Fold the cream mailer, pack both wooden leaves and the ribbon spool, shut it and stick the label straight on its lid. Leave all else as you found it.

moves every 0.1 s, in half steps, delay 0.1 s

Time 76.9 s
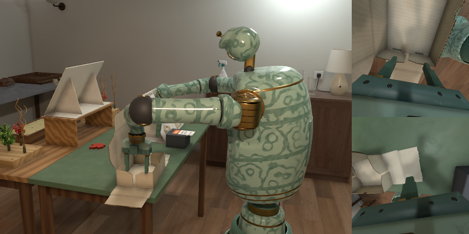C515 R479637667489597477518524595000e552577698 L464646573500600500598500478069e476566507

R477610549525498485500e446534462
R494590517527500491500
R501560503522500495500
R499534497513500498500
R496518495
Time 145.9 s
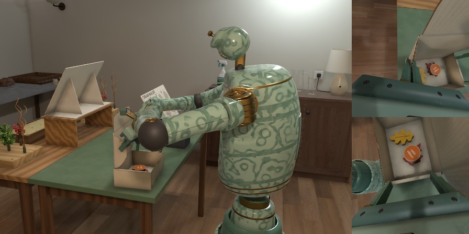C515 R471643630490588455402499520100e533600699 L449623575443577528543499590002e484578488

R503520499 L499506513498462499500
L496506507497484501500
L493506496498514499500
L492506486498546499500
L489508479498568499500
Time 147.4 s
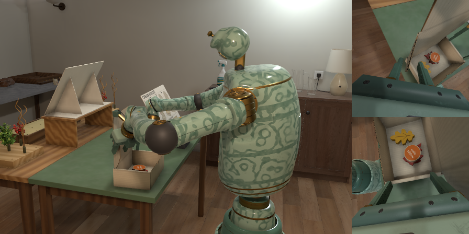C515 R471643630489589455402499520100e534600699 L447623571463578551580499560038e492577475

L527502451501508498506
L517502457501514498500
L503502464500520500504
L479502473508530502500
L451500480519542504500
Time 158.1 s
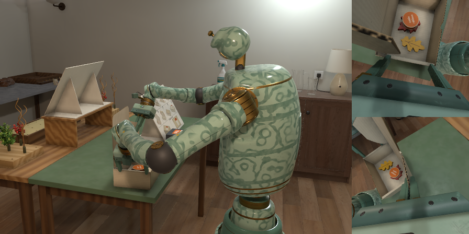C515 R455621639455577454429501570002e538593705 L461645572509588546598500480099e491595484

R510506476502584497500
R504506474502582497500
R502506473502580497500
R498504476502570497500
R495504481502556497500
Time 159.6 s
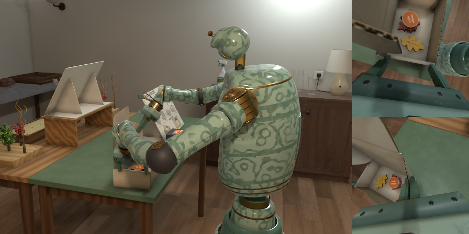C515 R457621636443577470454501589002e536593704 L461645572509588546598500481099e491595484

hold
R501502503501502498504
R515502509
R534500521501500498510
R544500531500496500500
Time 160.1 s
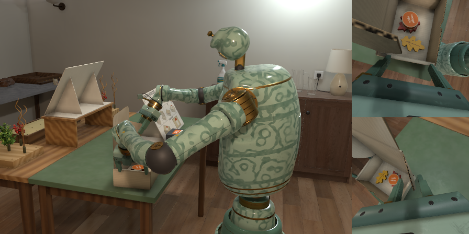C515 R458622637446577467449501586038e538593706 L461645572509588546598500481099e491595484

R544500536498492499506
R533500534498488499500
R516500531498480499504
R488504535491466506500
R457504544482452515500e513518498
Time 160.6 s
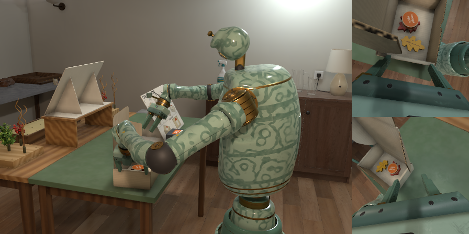C515 R468622646450577461440501580058e551589713 L461645572509588546598500481099e491595484

R442500549477446519500e487546478
R441500532474444519500e452554459
R442502511472442516500
R446502500475446511500
R458500496483460508500
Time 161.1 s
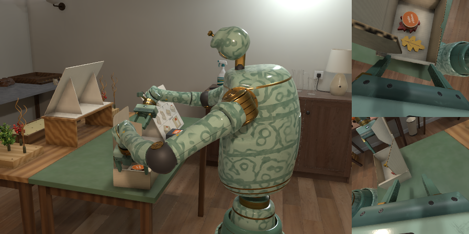C515 R452622656472556422406503535058e536599701 L461645572509588546598500481099e491595484

R473500495492474505500
R486500496497488501500
hold
hold
hold
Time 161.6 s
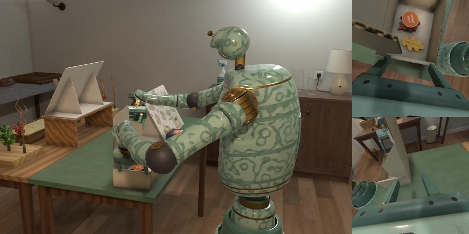C515 R448621655485550415402502519058e528598695 L461645572509588546598500481099e491595484

R493502481497500501500
R487502459493500503510
R496500449495500501500
R510498450498500499515
R518500450
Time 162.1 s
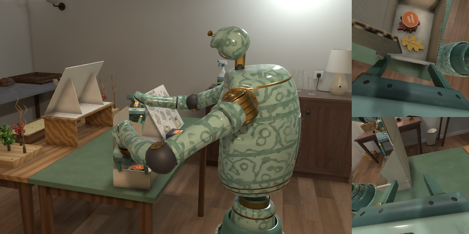C515 R447621646484547413402502519078e528601694 L461645572509588546598500481099e491595484

R519500449
R515500448
R508500449499500502495
R501500452
R495500455500500500480
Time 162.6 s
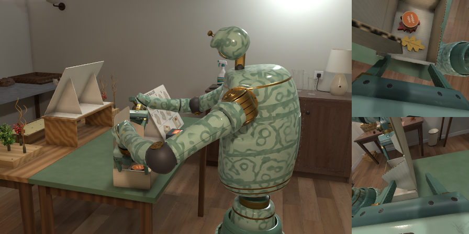C515 R451621633484547413402501519073e531604693 L461645572509588546598500481099e491595484

R492502455
R490500459498500499481
R487500471
R484500481500502500490
R487502490500502500488
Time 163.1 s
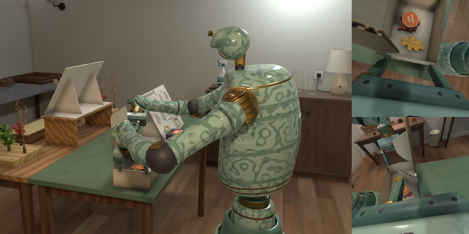C515 R449621622485547413402502518034e527606689 L461645572509588546598500481099e491595484

R494502494
hold
hold
R497502501500500500490
R497502501500500500490
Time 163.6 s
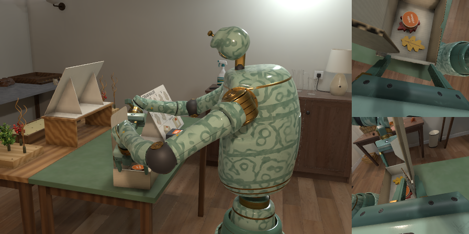C515 R448621621484547413402502519023e526606687 L461645572509588546598500481099e491595484

R499500502500500500494
R499500502500500500494
R500500500500500500495
R498500499501502498495
hold
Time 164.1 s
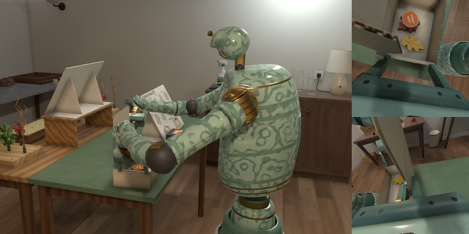C515 R448621621484547413402501518009e525606687 L461645572509588546598500480099e491595484

hold
R499502502500502500521
hold
hold
hold
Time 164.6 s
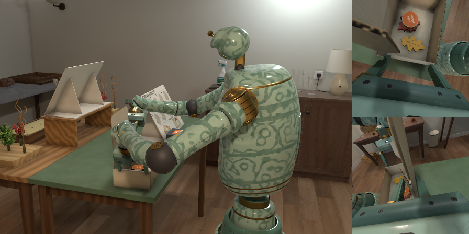C515 R448621621484547413402501519030e526606687 L461645572509588546598500480099e491595484

R501502498500500500536
R516500496e512498514
R533500496500500500530
R536500510
R532498529
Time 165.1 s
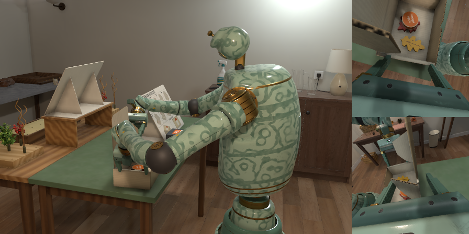C515 R453621621484547413402501519090e530606692 L461645572509588546598500480099e491595484

R522500565
R511496591505498499460
R499470574533498492500
R490442543565498486500
R483428525580498483500
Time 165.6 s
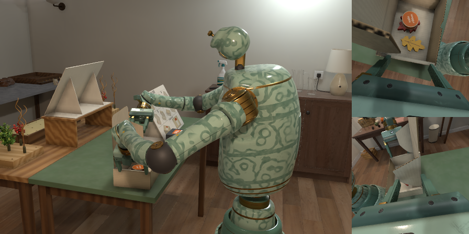C515 R456617637486562422402502519050e530593700 L461645572509588546598500480099e491595484

R475426518582498484500
R470424510582498484500
R471426501577498486500
R479452499549500492500
R490484501520500498500
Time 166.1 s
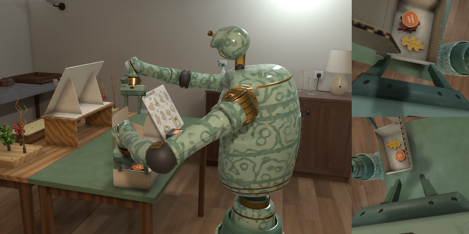C515 R451599640498597478402502519050e512565687 L461645572509588546598500480099e491595484

hold
hold
hold
hold
R500500500
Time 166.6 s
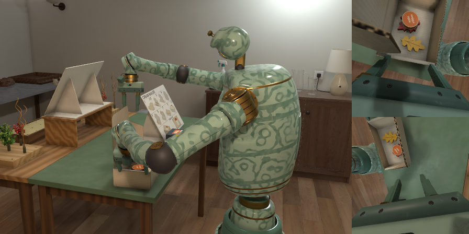C515 R450597640499599486402502519050e510561684 L461645572509588546598500480099e491595484

hold
R497500493501500498494
R485504456514500497500
R475508414526500495490
R475506403521500496500
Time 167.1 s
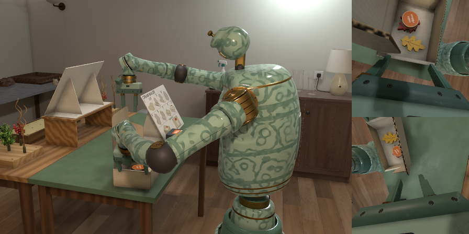C515 R448598630502600496402502519034e505558672 L461645572509588546598500480099e491595484

R480504413507500500490
R489504444
R493502473500500500476
R496500491
hold
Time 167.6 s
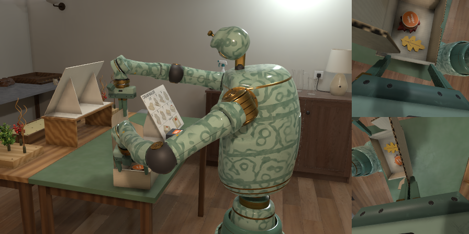C515 R445598617502600500402502520002e501557659 L461645572509588546598500480099e491595484

hold
R498502499500500504500
R498504499502500515500
R499504497505498526500
R501508498508498545500
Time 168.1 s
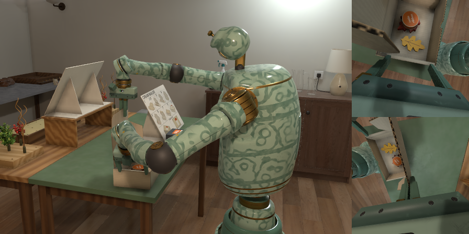C515 R445598617491600502402491519002e502557664 L461645572509588546598500480099e491595484

R504512498512498561500
R504518498515498572500
R499522497517500576500
R498526496519500577500e509548524
R498528496519498577500
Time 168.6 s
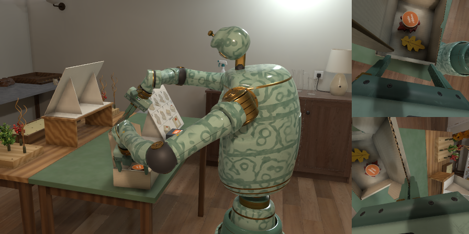C515 R446601617429569514432428514002e507566678 L461645572509588546598500480099e491595484

R495530497517498576500
R492530498516500573500
R492528498517500569500
R492526498514500565500e499562471
R495524497512500557500e498552468
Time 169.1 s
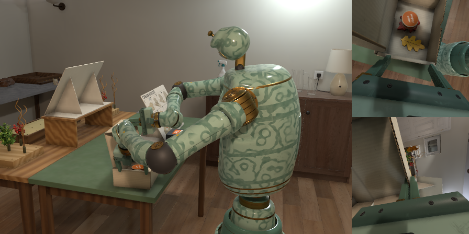C515 R445607617402501518499400501002e508584675 L461645572509588546598500481099e491595484

R498520496512502545500e502548471
R499516497508502529500e502536478
R499510497503502511500
R499504497499502486500
R498498499493502461500
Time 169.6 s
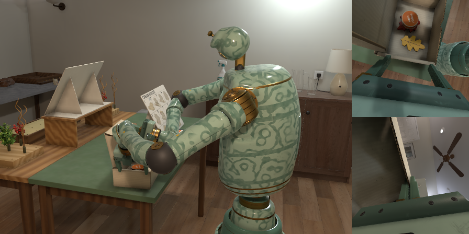C515 R445609617404477518523403496002e508591671 L461645572508588546598500481099e491595484

R500492500489502444500e498454522
R501488498487502433500e496442521
R502486497486502423500e496434519
R507486497485500425500e498436515
R513488494489498442500e499450509
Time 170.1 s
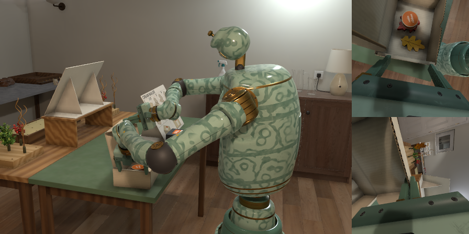C515 R445604617409537519464407507002e507577677 L461645573508588546598501481099e491595484

R519494493491498462528
R513500494494498480500
hold
hold
R503496499499500497500
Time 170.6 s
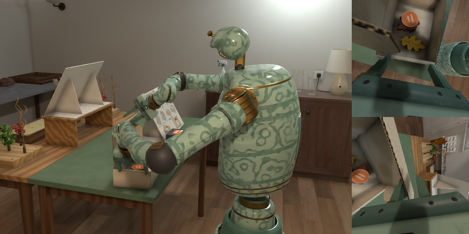C515 R449602616421559516442419511030e507569678 L461645573509588546598501481099e491595484

R522478495497500486500
R540458492494500475500
R539446493494500468497
R526446495493500461530
R503458495492500448500
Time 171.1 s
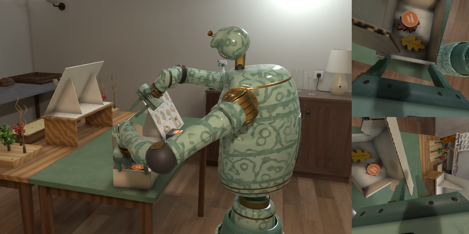C515 R457591614437576512425436515029e507557678 L461645573509588546598501481099e491595484

R483476490489500437540
R478502468485500432540
R483524450485500432500
R490554463488500446500
R494576487491502462500
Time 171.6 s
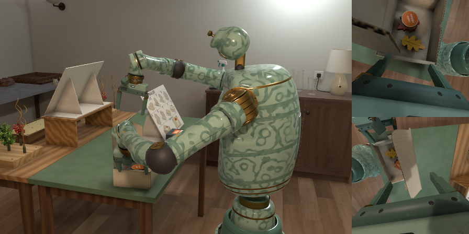C515 R453594606491600502402491518100e502554661 L461645572509588546598501481099e491595484

R501586503495502481500
R506578501499500495500
R505546499
hold
R500502500 L503518499
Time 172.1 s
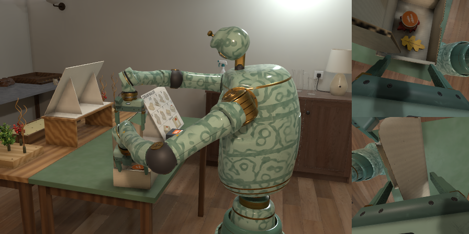C515 R454610606500600500402500519100e500564660 L461645572509588546598501481099e491595484

hold
R503500499
R524500496 L503522499
R549504492e506504525 L503524499
R563510489
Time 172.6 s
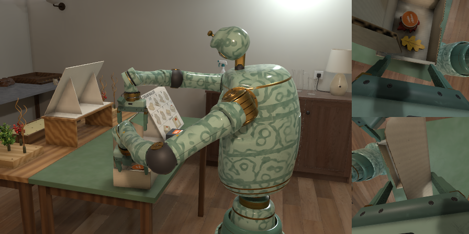C515 R460610605500600500402500519100e501564663 L461645572509588546598501481099e491595484

R567518487
R565526486
R562534486
R556538489
R543540491499500497462
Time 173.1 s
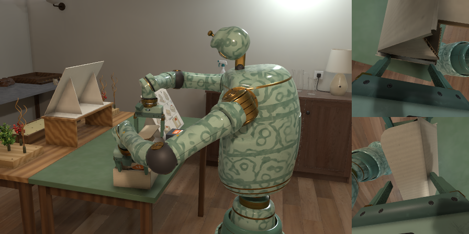C515 R477617601499600500402499519100e503567669 L461645572509588547598501480099e491595484

R516536496
R492530502501500503483
R484530504506500525500
R486530503510500548497e503522507
R486524503509498550500
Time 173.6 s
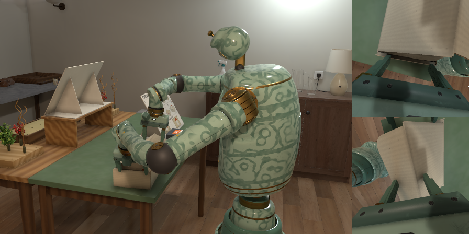C515 R477626601480598504404480519064e503572670 L461645572509588547598501480099e491595484

R482518503507498539494
R479516504506500529500
R480518502504500524496
R482518503504500516500
R484518504503500511500
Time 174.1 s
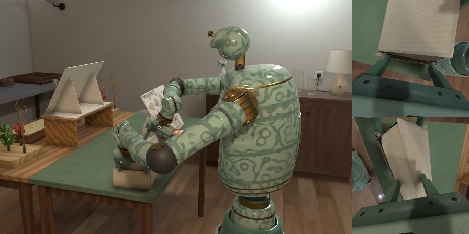C515 R474630602456589508412455517055e504576669 L461645572509588546598501480099e491595484

R491522504
R499528502
R504530500
R504526500
R502518501
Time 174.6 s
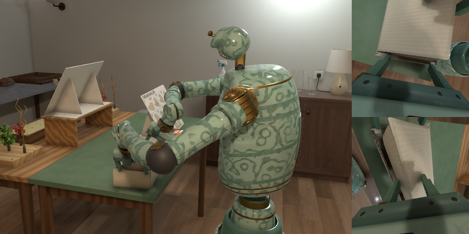C515 R473636602452587509414451517055e504580669 L461645572509588546598501480099e491595484

R504512500499500497537
R520512498500500493500
R534512495499500490500
R526508495498500492500
hold
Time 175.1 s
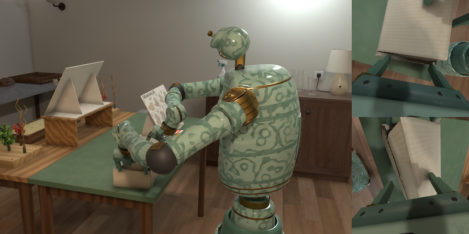C515 R479639601456589508412455517093e504582668 L461645572509588547598501480099e491595484

hold
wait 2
R505512499497500489500
R509522496496500479500
R508526498497500477500
R505526499497500482500
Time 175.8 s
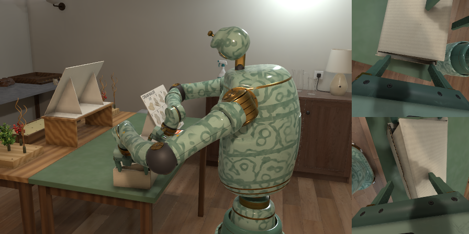C515 R480641601463593507409462518093e505583669 L461645572509588546598501480099e491595484

R503524499497500486500
R502520501497500489500
R499512502
R499506502
R499492502
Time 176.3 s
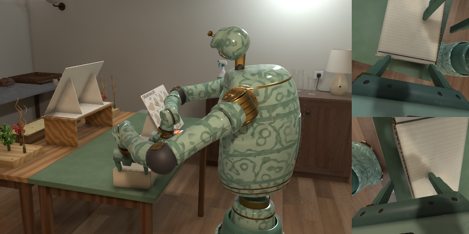C515 R481646600474596505405474518092e506586669 L461645572509588546598501480099e491595484

R499476502500502496500
R498446499497502489500
R498428499496500484500e492450502
R498450499498500487500e496470502
hold
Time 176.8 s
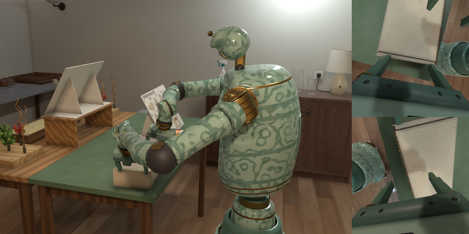C515 R482636601481598503404480519092e504579670 L461645572509588546598501480099e491595484

hold
R497500501
L503520499
R499500502 L503504495
L502482489
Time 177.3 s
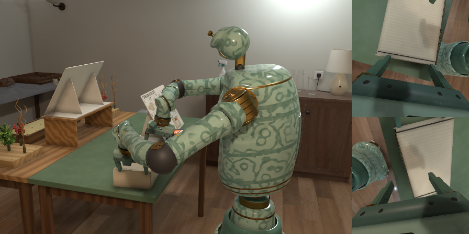C515 R482634601483598503403483519092e504577670 L461645572509588546598501480100e491595484

L501448482
L505424477
L505450484
L501484494
hold
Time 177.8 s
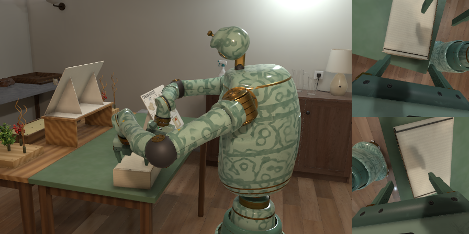C515 R482634601483598503403483519092e504577670 L461633568509589545598500480099e491589480

hold
hold
hold
L502498501
L504498500
hold
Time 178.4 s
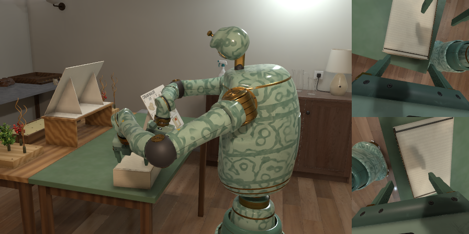C515 R481634601483598503403483519092e504577670 L461633568509589545598500480099e491588480

hold
hold
B495500500
B483501502
B469502503
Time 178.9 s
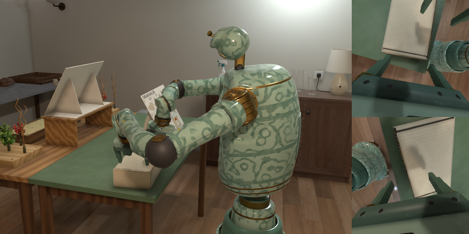C515 R483634600483599503403483519092e505577669 L463634568510589545598500480099e492588480

B461502503
B461501503
B471501503
B487501501
hold
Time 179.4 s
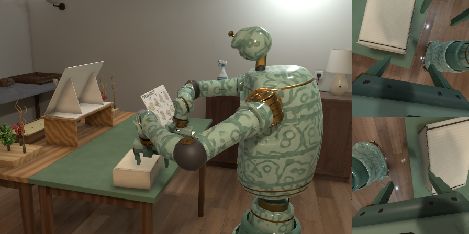C515 R501634594482598503403482518092e522577664 L482633562508589545598500481099e511588474

hold
hold
hold
hold
hold
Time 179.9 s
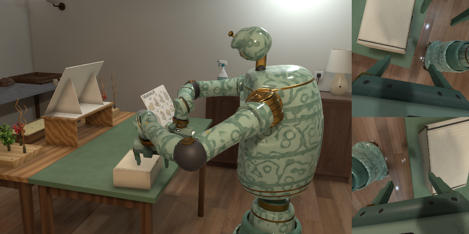C515 R500634595483598503403483518092e522577664 L481633562509589545598500481099e511588474

hold
hold
R519496554501500510460
R537492609504502521460
R545490630503502525460
